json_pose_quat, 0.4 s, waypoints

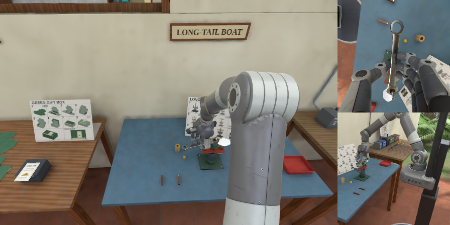R 613 -40 232, 7 2 -100, 95 30 7, 11, tips 0 -19 175, 30 16 178, 0 16 178, -30 15 178. Base. Camera 26 154 928, 78 -2 -63, -3 -100 0
{"arm": {"position": [0.613, -0.040, 0.232], "rotation": [0.020, 0.593, 0.804, 0.029], "gripper": 0.011, "thumb": [0.000, -0.019, 0.175], "index": [0.030, 0.016, 0.178], "middle": [0.000, 0.016, 0.178], "ring": [-0.030, 0.015, 0.178]}, "base": [0.000, 0.000, 0.000]}

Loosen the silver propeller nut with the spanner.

{"arm": {"position": [0.618, -0.049, 0.232], "gripper": 0.000, "thumb": [0.000, 0.006, 0.163], "index": [0.030, 0.004, 0.173], "middle": [0.000, 0.002, 0.172], "ring": [-0.030, 0.002, 0.172]}, "base": [0.000, 0.000, 0.001]}
